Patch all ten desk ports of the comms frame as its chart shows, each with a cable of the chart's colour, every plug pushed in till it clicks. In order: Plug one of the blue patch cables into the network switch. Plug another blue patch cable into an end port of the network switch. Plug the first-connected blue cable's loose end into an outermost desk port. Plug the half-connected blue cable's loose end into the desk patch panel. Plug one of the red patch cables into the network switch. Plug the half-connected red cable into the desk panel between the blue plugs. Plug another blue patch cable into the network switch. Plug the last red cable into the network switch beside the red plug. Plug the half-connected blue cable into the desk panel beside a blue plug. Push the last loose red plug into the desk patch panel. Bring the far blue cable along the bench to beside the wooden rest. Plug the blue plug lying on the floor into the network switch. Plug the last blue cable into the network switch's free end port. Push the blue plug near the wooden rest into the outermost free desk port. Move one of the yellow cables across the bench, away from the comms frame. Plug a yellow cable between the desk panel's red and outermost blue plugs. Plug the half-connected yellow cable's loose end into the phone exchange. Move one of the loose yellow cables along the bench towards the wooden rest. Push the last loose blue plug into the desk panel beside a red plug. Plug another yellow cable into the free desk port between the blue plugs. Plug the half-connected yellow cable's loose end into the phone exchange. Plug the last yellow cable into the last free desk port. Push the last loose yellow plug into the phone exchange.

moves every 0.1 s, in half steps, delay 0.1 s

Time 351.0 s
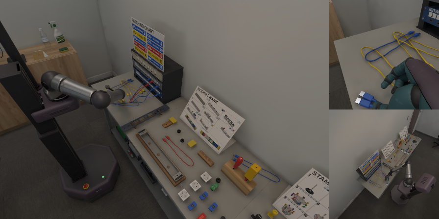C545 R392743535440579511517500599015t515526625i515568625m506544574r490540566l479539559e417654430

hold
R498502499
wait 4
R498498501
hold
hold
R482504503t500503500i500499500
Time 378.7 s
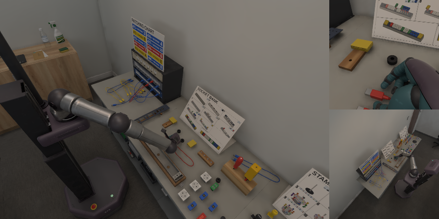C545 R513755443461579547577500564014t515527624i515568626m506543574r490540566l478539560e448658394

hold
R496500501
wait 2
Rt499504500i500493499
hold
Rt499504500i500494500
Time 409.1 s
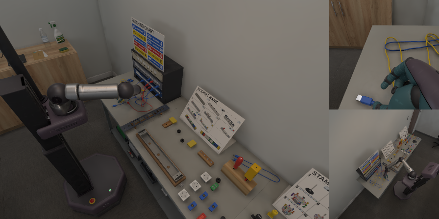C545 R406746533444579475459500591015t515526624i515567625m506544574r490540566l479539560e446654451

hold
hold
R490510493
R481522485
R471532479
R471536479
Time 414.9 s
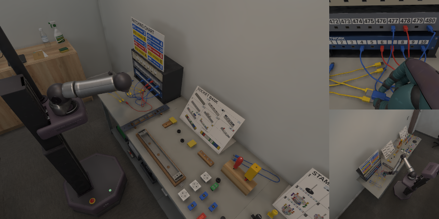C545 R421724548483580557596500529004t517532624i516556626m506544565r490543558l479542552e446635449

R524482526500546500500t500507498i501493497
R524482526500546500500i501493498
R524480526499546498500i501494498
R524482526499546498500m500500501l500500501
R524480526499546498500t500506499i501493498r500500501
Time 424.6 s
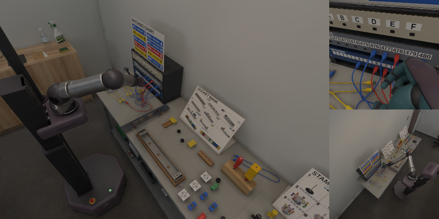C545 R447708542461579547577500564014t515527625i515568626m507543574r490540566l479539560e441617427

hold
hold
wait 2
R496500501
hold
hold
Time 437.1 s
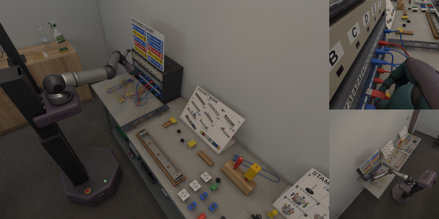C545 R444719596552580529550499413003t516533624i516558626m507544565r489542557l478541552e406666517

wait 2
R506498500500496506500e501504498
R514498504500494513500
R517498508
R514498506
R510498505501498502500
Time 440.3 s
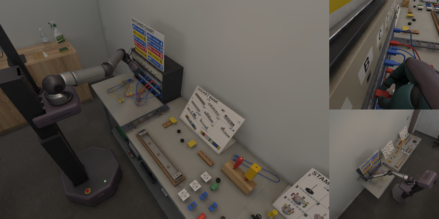C545 R450719601546584530552502414000t511539622i515560626m507545563r490543556l478542551e400665522

R501498496500500500500t502507498i502490497
R501498496t500499500i500501500
R499494496t500497500i499503500
R490478488t500495500i499504500
R477454480500496500500t502489501i499507499m500498503r500498503l501498503
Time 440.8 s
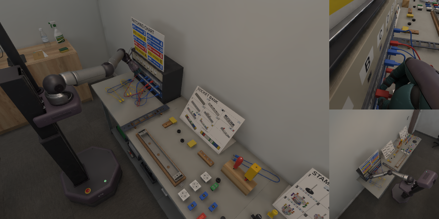C545 R450718601546584529552502414004t511536623i515564627m507545563r490543556l478542551e401665522

R471430467500488500500t503492501i500505498m500499503r500499503l500499503
R471418457499478502500t503495501i500502499m499499507r500498506l500499504e568474432
R479422450497468503500t502498501i500499500m500500504r500499503
R489430449497462503500m500500503r500500502
R496438451495458504500m500500502r500500502l501498503
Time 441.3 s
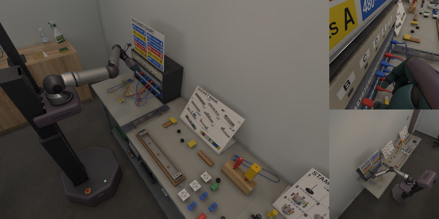C545 R445704594541584535563501422015t514527624i515569626m507544569r490541562l478540556e413660510

R499440452495456504500
R497440453495456504500m500500502r500500502l501499503
R497440453495456504500m500500502r500500502
R497442453495456504500m500500502
R497442453495456504500i500499500m500500502e533476413
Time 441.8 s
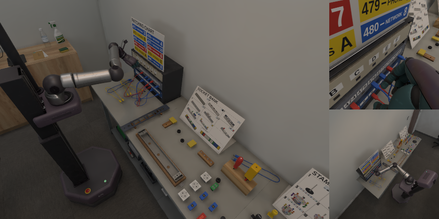C545 R444691584526587542584501446014t514526624i515568626m507543572r490541565l479539559e425653491

R499442452496458501500m500500502r500499501
R497440455496458501500
R497440455496456501500
R497440455494456502500
R497440455494456502500e510484420
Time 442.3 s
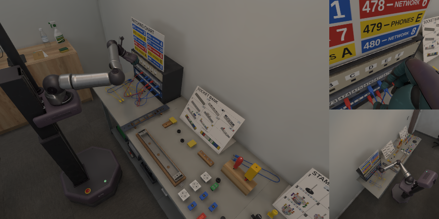C545 R443679575511589545597500476014t514526624i515567626m507543574r490540566l479539559e430647473

R498440457494456500500
R498442457496456499500
R498442457496458499500
R496442457496458499500
R496444459496460499500
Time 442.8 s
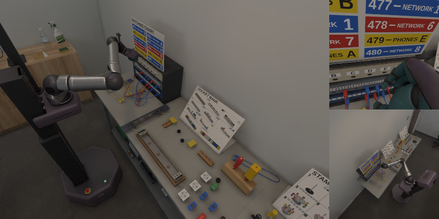C545 R442667566497590543600500508014t514526624i515567626m507543574r490540566l479539559e432643456

R496450464496462499500e496498451
R497456468496468499500
R497462474498472499500
R498466478498476499500
R496474480498480501500
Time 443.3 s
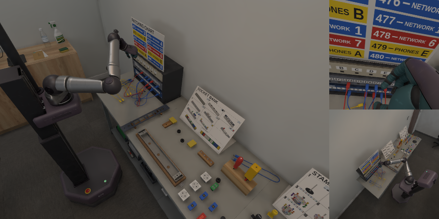C545 R441657559487592538594499533014t514526624i515567626m507543574r490540566l479539559e431641445

R497480484498486501500
R499488490500492500500
hold
hold
hold
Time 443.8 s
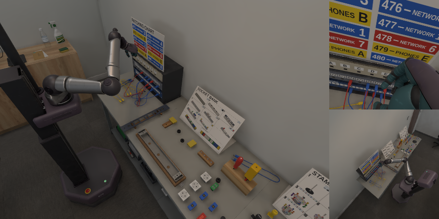C545 R441654557484592536591500541014t514526624i515567626m507543574r490540566l479539559e431641442

hold
hold
hold
R496500499
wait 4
B500498500
B500494500
R499498498 B501488500
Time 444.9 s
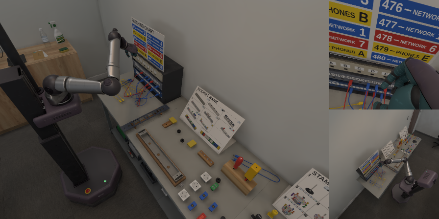C545 R441654557484592536591500541014t514526624i515567626m507543574r490540566l479539559e431641442

B501483500
B501479500
B501475500
B502470500
B502465500
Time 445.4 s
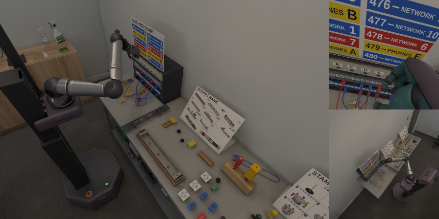C545 R446654550484592536591500541014t514526624i515567626m507543574r490540566l479539559e436641435

B502461500
B502457500
B502454500
B503450500
B503446499
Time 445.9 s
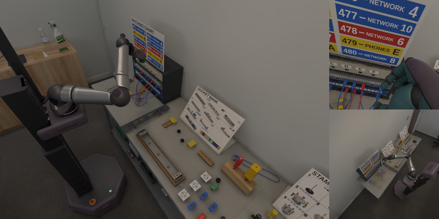C545 R458654534484592536591500541014t514526624i515567626m507543574r490540566l479539559e448641419

B503442499
B503439500
B503436500
B503433500
B504430499
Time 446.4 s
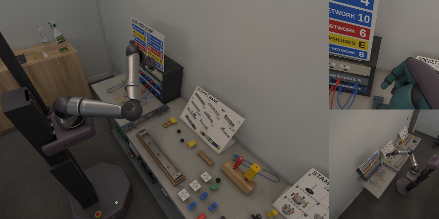C545 R477654510484592536591500541014t514526624i515567626m507543574r490540566l479539559e467641395

B504428500
B504426500
B504425500
B504423499
B504422500
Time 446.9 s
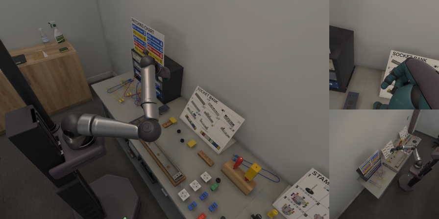C545 R499654480484592536591500541014t514526624i515567626m507543574r490540566l479539559e489641365

B504421500
B504420500
B504420499
B504420500
B504420500
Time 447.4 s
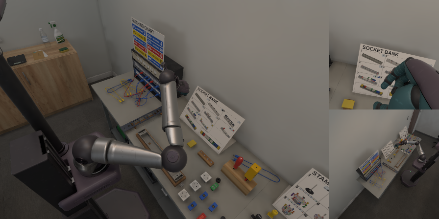C545 R524654447484592536591500541014t514526624i515567626m507543574r490540566l479539559e514641333

B504420500
B504421499
B504423499
B504424500
B504426500
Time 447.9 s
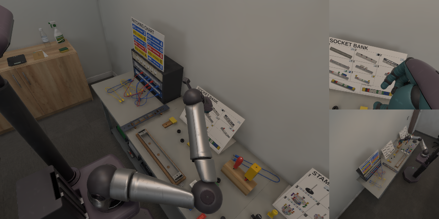C545 R549654415484592536591500541014t514526624i515567626m507543574r490540566l479539559e538641300

B504427500
B503430499
B503432500
B503435500
B504438500
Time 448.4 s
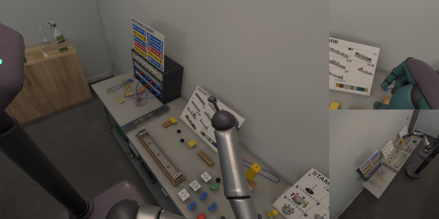C545 R571654385484592536591500541014t514526624i515567626m507543574r490540566l479539559e560641271

B503441500
B503444500
B503447500
B503451499
B502456499
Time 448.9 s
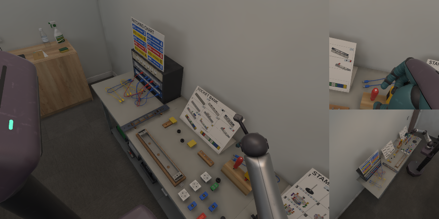C545 R589654361484592536591500541014t514526624i515567626m507543574r490540566l479539559e578641247

B502460500
B502464500
B502468500
B501473500
B501477500
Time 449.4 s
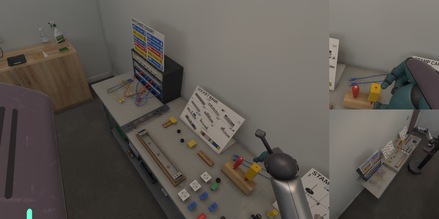C545 R602654345484592536591500541014t514526624i515567626m507543574r490540566l479539559e591641231

B501482500
B501487500
B500492500
B500496500
hold
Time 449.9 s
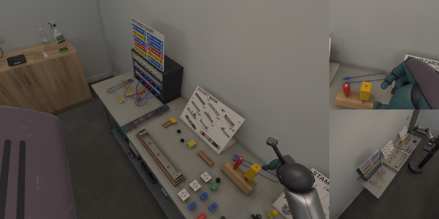C545 R607654338484592536591500541014t514526624i515567626m507543574r490540566l479539559e596641224

hold
hold
hold
hold
R498504499e500506500
R498518499e500520500
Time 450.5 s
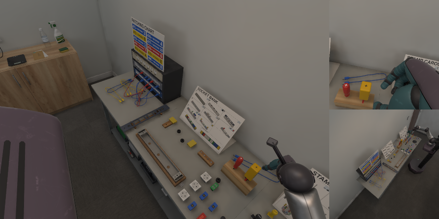C545 R607654338484592536591500541014t514526624i515567626m507543574r490540566l479539559e596641224

R498534499e500536500
R499550498e500550500
R499562498e500560500
R498568499e500564500
R498564499e500562500
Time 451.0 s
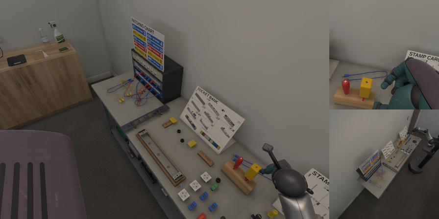C545 R607664338484592536591500541014t514526624i515567626m507543574r490540566l479539559e596648223

R498558499e500558500
R498556499e500558500
R498556499e500558500
R498556499e500558500
R498556499e500558500
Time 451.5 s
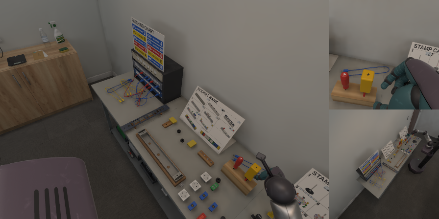C545 R607677338484592536591500541014t514526624i515567626m507543574r490540566l479539559e596661223

R498554499e501556502
R498546499e501550502
R499532498e499540504
Re499522504
hold
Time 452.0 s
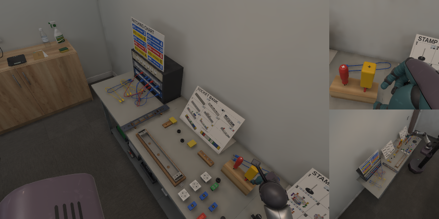C545 R607687338484592536591500541014t514526624i515567626m507543574r490540566l479539559e596673223

R498498499
hold
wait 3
Rt501495501i500507501
Rt500483502i499519502
Rt501472501i500527500
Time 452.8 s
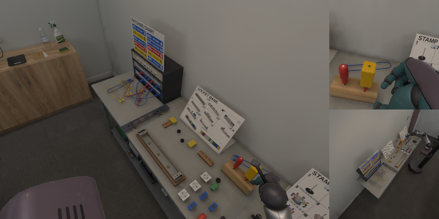C545 R607687338484592536591500541016t515525625i515569626m507543574r490540566l479539559e596674223

Rt501471498i501526497
Rt500478496i501519496
hold
hold
hold
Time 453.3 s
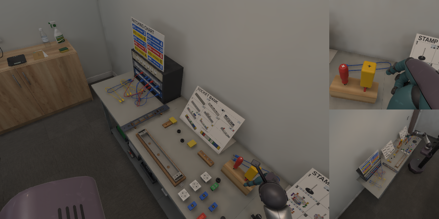C545 R607687338484592536591500541070t515489623i515604624m507543574r490540566l479539559e596674223

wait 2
R512500507t500504501i500496501
R526500517t500516501i500482498
R546502528t500516499i500483497
R558502535t500513495i500486489e505504540
R568504540t501510489i501488485e506510542
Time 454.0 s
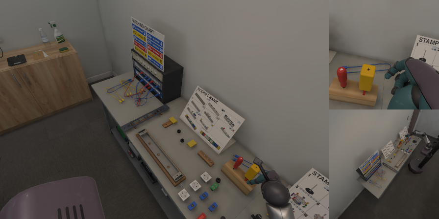C545 R611687340484592536591500541049t515502624i515589623m507543574r490540566l479539559e596674226

R571504544t501511485i501489488
R574504545t501511488i501490494
R574504545t501512493i501491499
R572510548t501510498i502488500
R570514548t501510499i501495500e500510563
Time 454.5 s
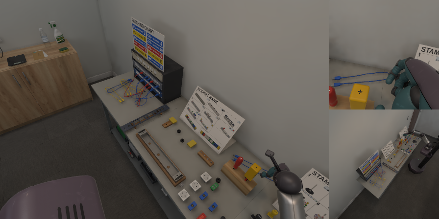C545 R626689350484592535591500541023t516519607i517571608m507543574r490540566l479539559e597674236

R568522549i501495500
R566528547t501505500
R564534548t500497500i500497499
R562538547t500502498i501492497m500500498r500500498l500501498
R557544546t500502500i500499500m500500501r501500500l500501500
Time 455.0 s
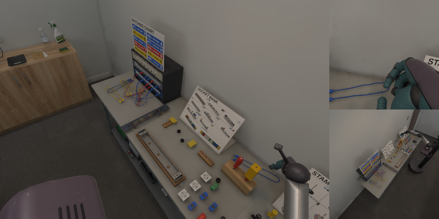C545 R641694361484592535591500541009t518529607i518562608m507543574r490540566l479539559e596676250

R555550544t500504500r500500501l500500501
R550556542i499504502r500500501
R544564537t500501500
R534572530i500501500
R525580522
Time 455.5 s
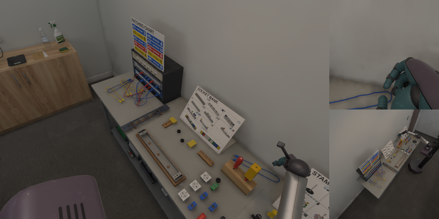C545 R653705370484592535591500541005t517532606i518562608m507543575r490540566l478539560e594679264

R517584516
R512586511
R509586508500500500500
R506586507
R506582507e488544522
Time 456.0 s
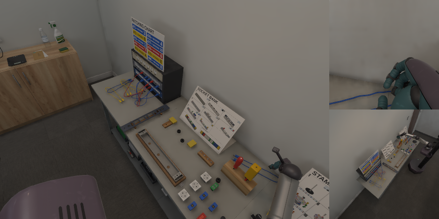C545 R658723375484592536591500541005t517532606i518562608m507543575r490540566l478539560e592687269

R504580505e487546518
R503572503
R501562502
R501552502
R500542500
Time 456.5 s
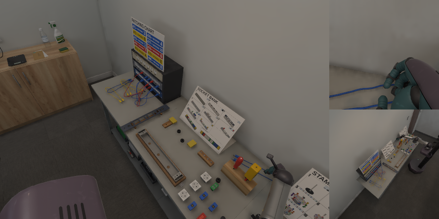C545 R659740376484592535591500541005t517532606i518562608m507543575r490540566l478539560e589695273

R499534498
R499522498
R499512498
hold
hold
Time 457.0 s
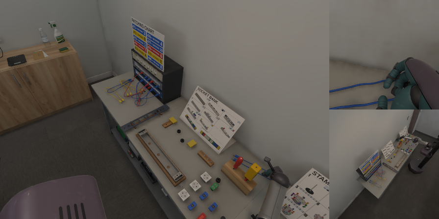C545 R659747376484592535591500541005t517532606i518562608m507543575r490540566l478539560e588698274

hold
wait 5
R499514496
R499532496
R497548497
R497550497
